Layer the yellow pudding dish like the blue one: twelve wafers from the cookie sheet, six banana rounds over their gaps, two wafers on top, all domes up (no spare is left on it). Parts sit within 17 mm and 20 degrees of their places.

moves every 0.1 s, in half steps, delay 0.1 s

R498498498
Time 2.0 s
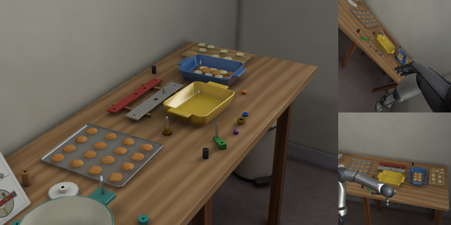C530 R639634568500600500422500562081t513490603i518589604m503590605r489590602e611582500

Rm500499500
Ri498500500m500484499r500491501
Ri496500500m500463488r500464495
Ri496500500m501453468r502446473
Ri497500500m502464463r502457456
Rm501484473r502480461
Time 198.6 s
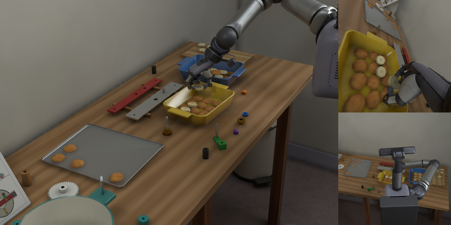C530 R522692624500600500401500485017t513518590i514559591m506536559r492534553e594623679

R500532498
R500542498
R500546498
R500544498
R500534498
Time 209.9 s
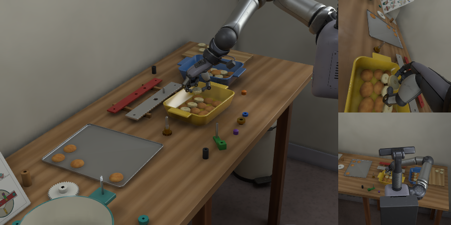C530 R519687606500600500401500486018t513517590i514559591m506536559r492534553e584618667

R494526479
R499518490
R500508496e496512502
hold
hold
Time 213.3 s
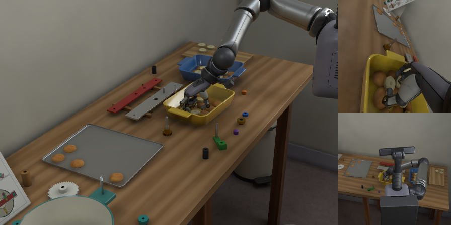C530 R517700602500600500401500485023t513515590i514564591m506536562r492534555e578626663

R508416539500502500500e543462533
R512424574500506500500e561468551
R514442604500510500500e573480565
R517464629500516500500e581494570
R518482641500520500500e585504570
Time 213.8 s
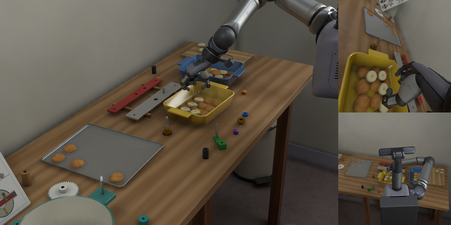C530 R519686614500600500401500488023t513515590i514564591m506536562r492534555e587619671

R520492645500524500500e585512564
R520498645500526498500e584518558
R520498645500528498500
R519498647500528500500
R521500647502528500500
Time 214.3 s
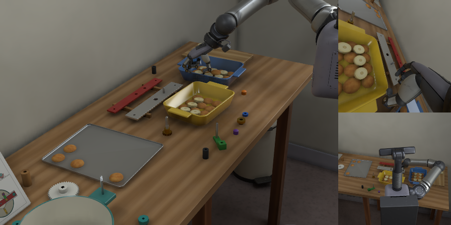C530 R522685644500600500400500505023t513515590i514564591m506536562r492534555e604621684

R519498647502526500500
R519498647502526500500
R519498647500526500500e558528523
R519500647500528500500e550526518
R521500647500528498500e543528515
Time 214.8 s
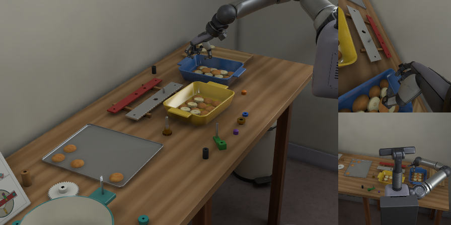C530 R525685674500600499403500523023t513515590i514564591m506536562r492534555e618625690

R519500647502528498500
R519498647502528500500
R519498647502528500500
R519498647500526500500
R520500645500526500500
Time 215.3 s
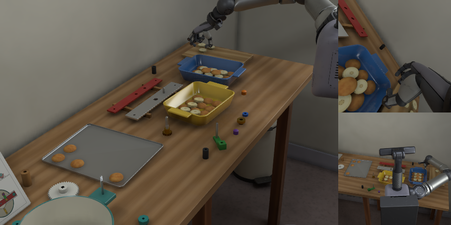C530 R528685704500600500409500542023t513515590i514564591m506536562r492534555e624630693

R518502639502524500500
R518510627502520500500
R516518610502514500500
R512528588502510500500
R509536565
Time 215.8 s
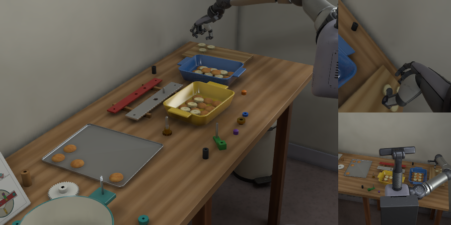C530 R531687730500600499416501554023t513515590i514564591m506536562r492534555e621631692

R505538541
R503534523
R501524508
hold
hold
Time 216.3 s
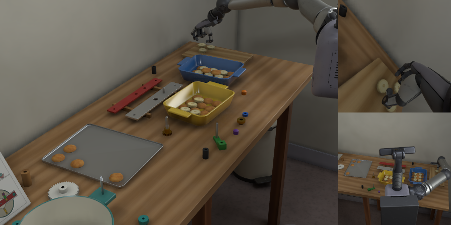C530 R532694738500600500417500555023t513515590i514564591m506536562r492534555e617634692

hold
hold
R502506498t500497500i499504500
R502516496t499496500e502514502
R502528496
R500538496
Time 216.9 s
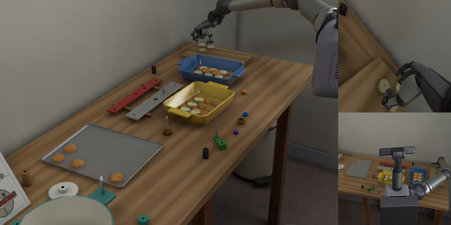C530 R532695738500600500417500555026t513512590i513567591m506536562r492534555e617635692

R500542496t500499500i500501500
R500538496
R500530496
R502522498
R502512498
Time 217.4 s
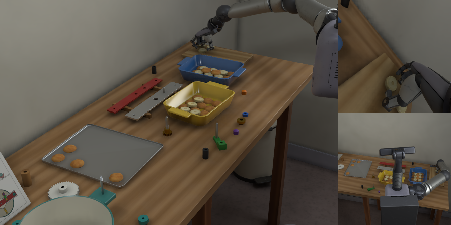C530 R532703737500600500417500555029t513511591i513568591m506536562r492534555e616638692

R500506498
hold
hold
hold
Rt501505500i500495500
hold
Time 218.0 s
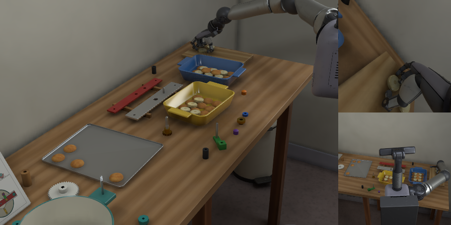C530 R532705737500600500417500556029t513511591i513568591m506536562r492534555e615638692

hold
Rt501503500i501495500
hold
Rt500502500i500495501
Rt500501500i500500501
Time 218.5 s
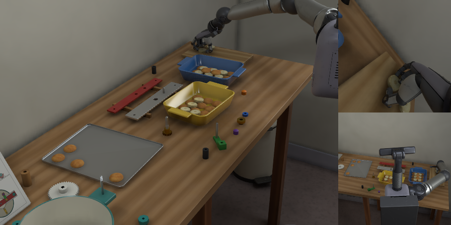C530 R532705737500600500417500555020t514516590i514562591m506536562r492534555e615639692

Rt499498500i500499500r500500499
R502500498m500500499
Rt500501500i500497500m500500498r500500498
hold
hold
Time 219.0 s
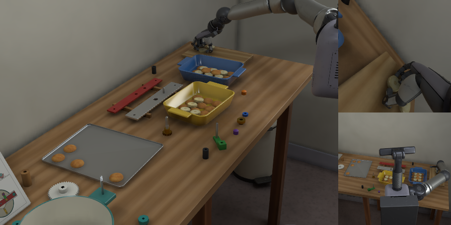C530 R532705737500600500417500555020t513515591i514560591m506536560r492534554e615639692

hold
hold
R500488498
R500474496
R501450494
R500430486
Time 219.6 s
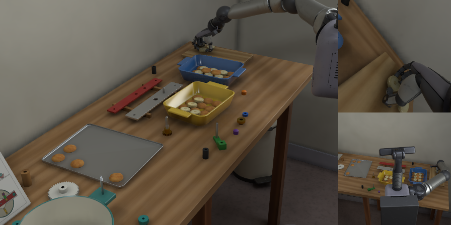C530 R532703737500600500417500555019t514516591i514559592m506536560r492534553e616638692

R498416464500496500500
R495410439500492500500
R493422405500486500500t500502499i500497499e542476505
R492442378500480500500
R490466360500476500500
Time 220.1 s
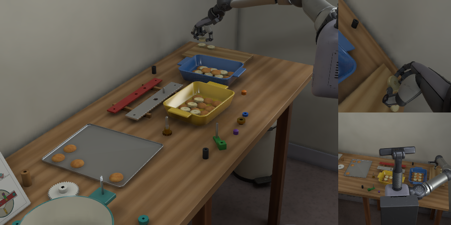C530 R532688727500600500414500551018t514517591i514559592m506536560r492534553e621632693

R489482352500474500500
R489492348500472500500
R488496346498472500500
R490498346498472500500e492492497
R490500346498472500500e482492496
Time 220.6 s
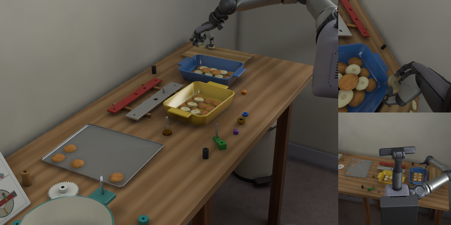C530 R530685698500600500406500535017t514517590i514559591m506536560r492534553e626630693

R489498348500470500500e476490495
R487498348500470500500
R488498346500470500500
R490500346500472500500
R490500346498472500500
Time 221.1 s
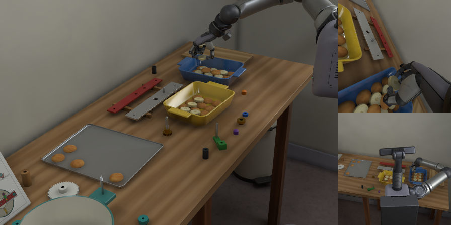C530 R527685667500600500401500515017t514517590i514558591m506536560r492534553e620627691

R489500348498472500500
R489500348498472500500e425474465
R489500348500472500500e420480461
R489500352500474500500e419482454
R490502358500476500500e419484450
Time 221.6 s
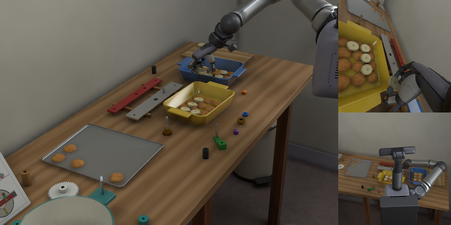C530 R525685637500600500400500496017t514517590i514558591m506536560r492534553e607621685

R491508372498482500500e423490449
R493516388498486500500
R494526413
R496532433
R497532457
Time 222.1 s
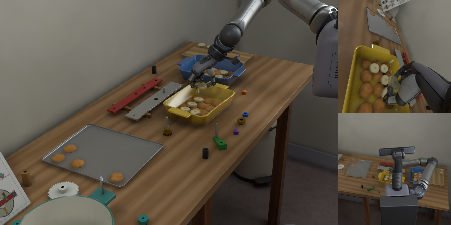C530 R524688614500600500401500485017t514517590i514558591m506536560r492534553e592619675

R499526476
R501516490
R500508496
hold
hold
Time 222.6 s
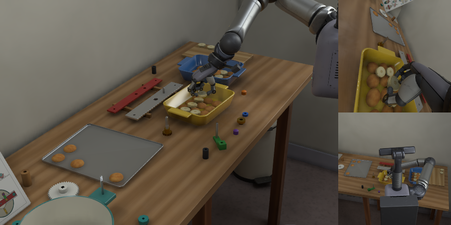C530 R524692610500600500401500485017t514517590i514558591m506536560r492534553e587621672

hold
R500508498
R500518498
R500534498
R500544498
R500548498
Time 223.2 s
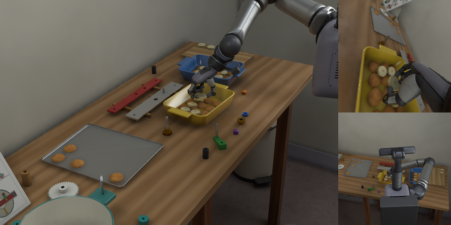C530 R523695610500600499401500485017t514517590i514558591m506536560r492534553e586622672

R500544498
R500536498
R500526498
hold
hold
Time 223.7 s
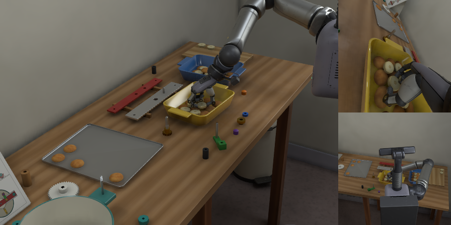C530 R523703610500600499401500485017t514517590i514558591m506536560r492534553e584627671

R502502498
hold
R502500498502500500500
hold
R500498498
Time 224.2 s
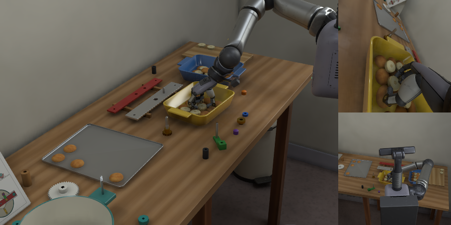C530 R523704610500600500401500485017t514517590i514558591m506536560r492534553e584627671

Ri500499500
Ri500499500
R500496498t500498500i500502500
Rt500497500i500503500
R500488498t500496500i500503500
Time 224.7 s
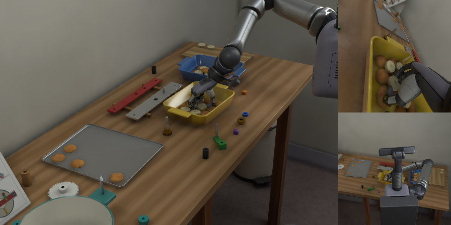C530 R523704610500600500401500485019t514517590i514560592m506536560r492534553e584627671

R502478498i500503500
R502462500t499500500m500500501r500500501e513484508
R502442500t500501500m500500502r500500502
R502426514i499501500
R506416539500502500500
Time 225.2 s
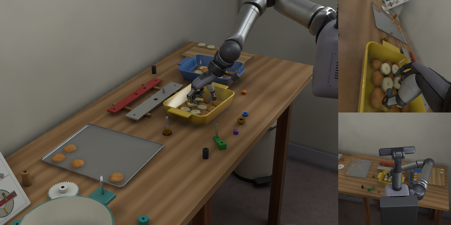C530 R523697611500600500401500485022t513514590i514563592m506536561r492534555e585624672

R510424574500510500500
R514442606500520500500
R517464629500532500500e586502558
R518482641500542500500
R520492645500548500500
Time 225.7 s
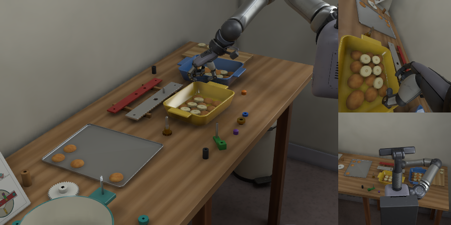C530 R525685629500600500400500497023t513515590i513564592m506536562r492534555e598619680

R520498645500550500500
R522498645500552500500
R522500645502552500500e567524530
R522500645502552498500e562526525
R522498645502552498500e554526520
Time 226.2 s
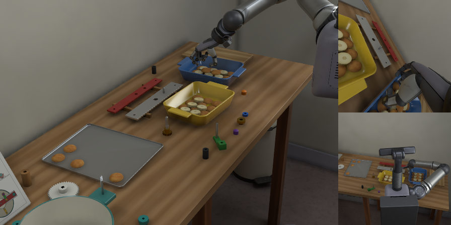C530 R529685658500600500405500531023t513515590i513564592m506536562r492534555e613622688

R522498645500552500500
R524498646500552500500
R523498648502552500500
R525498648502552500500
R524498646502552500500
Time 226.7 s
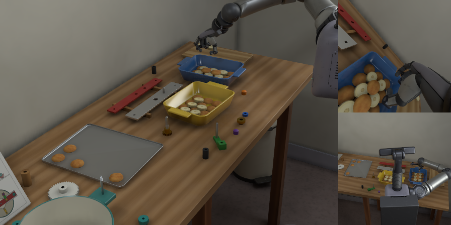C530 R533685688500600500422500563023t514515590i513564592m506536562r492534555e623627692

R526500646500552500500
R526500644500552500500e498508502
R526498644502552500500e488508501
R526500642502550500500e480508500
R524502638502546500500
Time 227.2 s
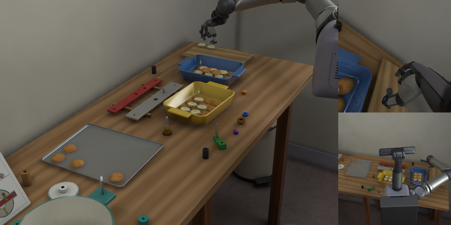C530 R537685718500600499450500586023t514515590i513564592m506536562r492534555e625629692

R524508628502540500500
R521518611502530500500
R518528589502518500500
R515536564502510500500
R509538541
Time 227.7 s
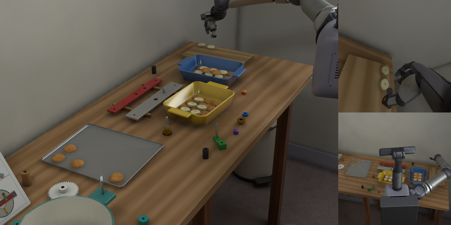C530 R541689742500600500470500596023t514515590i513564592m506536562r492534555e618630692

R505534523
R503524508
hold
R500504498
R500500498
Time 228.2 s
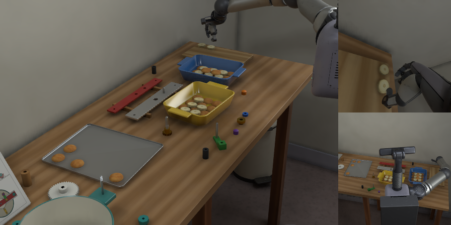C530 R542694746500600500472500596023t514515590i513564592m506536562r492534555e616632691

hold
hold
R500506498t499496501i500505500
R500516496
R500528496
R500538496
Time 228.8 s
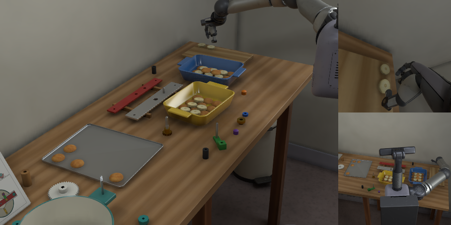C530 R542696746500600500472500596028t513511591i513568592m506536562r492534555e615633691

R500540496
R502538498
R502532498
R500522498
R500514496
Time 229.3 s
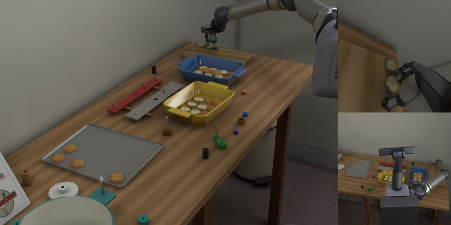C530 R542704746500600500472500596029t513511591i513568592m506536562r492534555e614635691

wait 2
Rt500499500
Ri499499500
hold
Rt501506500i500495500
hold
Ri500495500
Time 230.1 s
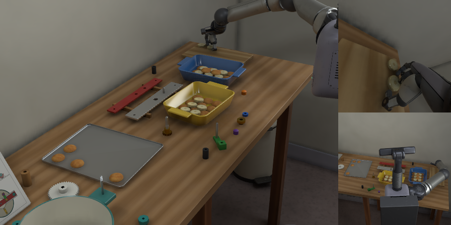C530 R542705745500600500472500596026t513513591i513566591m506536562r492534555e613636691

Ri501495500
R500500498i501495500
Ri501495500
Rt500497500i500499500
Rt500498500m500500499r500500499
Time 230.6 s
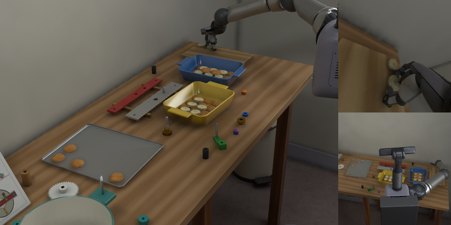C530 R542705746500600500472500596020t513515591i514560591m506536562r492534555e613636691

Rt500501500i500498500
Rm500500498r500500498
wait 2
R500488498
R500474498e508498503
R500454496e514490504
R499436488e518484504
R497420470500496500500
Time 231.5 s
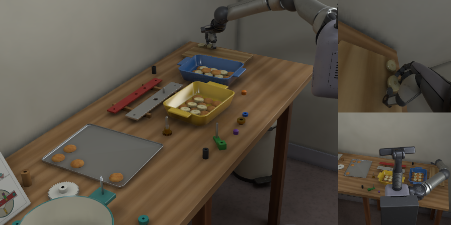C530 R542702746500600500472500596019t513516591i514560592m506536560r492534553e614635691

R496412447500488500500
R491420416500476500500
R490438390500466498500
R489462372500458498500t500502499i500498499
R487480364500454500500
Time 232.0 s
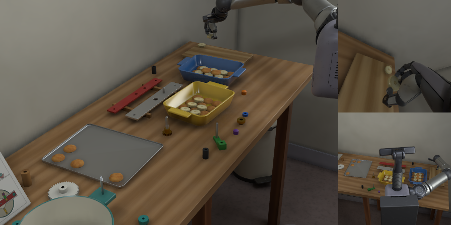C530 R541687734500600500462500592019t513516591i514559592m506536560r492534553e622630692

R486492361498450500500e538506504
R486496359498450500500i500498500e530508503
R486496359498450500500e516506502
R486498359500450500500e508502501
R484498359500450500500e498498500
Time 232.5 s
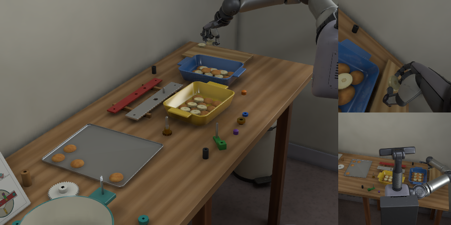C530 R538685707500600500434500575018t513517590i514559592m506536560r492534553e629630693

R484498359500450500500
R486500359498450500500
R486498359498450500500
R486498359498450500500
R486498359500450500500
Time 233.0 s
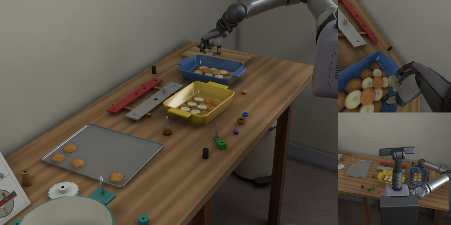C530 R535685679500600500412500548017t513518590i514559592m506536560r492534553e627628693

R486500359500450500500
R486500359500450500500e444480483
R486500361498450500500
R486500361498450500500
R487502364498454500500
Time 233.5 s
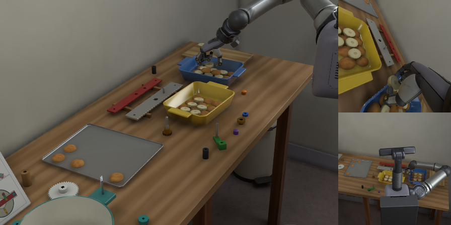C530 R533685651500600501401500515017t513518590i514559592m506536560r492534553e617623690

R487504370500458500500
R487510382500468500500
R490518398500478500500e432496464
R493526421498486500500
R495530441
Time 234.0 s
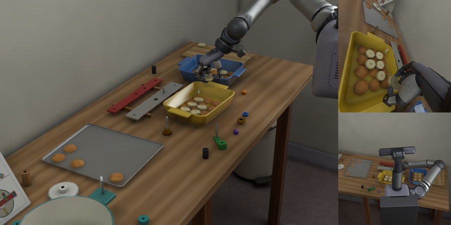C530 R530686627500600501401500488017t513518590i514559592m506536560r492534553e602619682

R496530461
R499526478
hold
hold
R500502498
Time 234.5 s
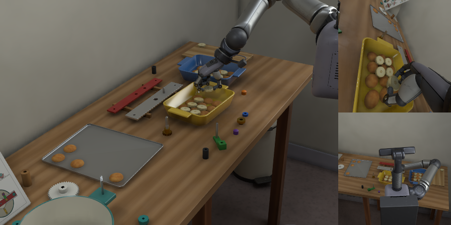C530 R530692619500600500401500485017t513518590i514559592m506536560r492534553e596621679

hold
hold
hold
R500508498
R500518498
R500532496
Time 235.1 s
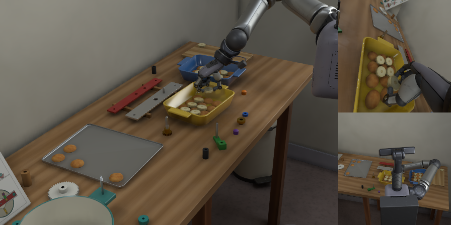C530 R530693619500600500401500485017t513518590i514559592m506536560r492534553e595621679

R500544496
R500548496
R500546498
R500536498
R502526498
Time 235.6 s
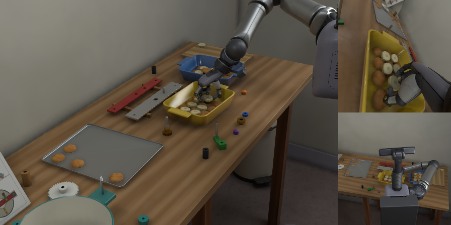C530 R529701619500600500401500485017t513518590i514559592m506536560r492534553e593625678

R502514498
hold
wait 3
R500498498502500500500
Ri500499500
R500496498t500498500i500502500
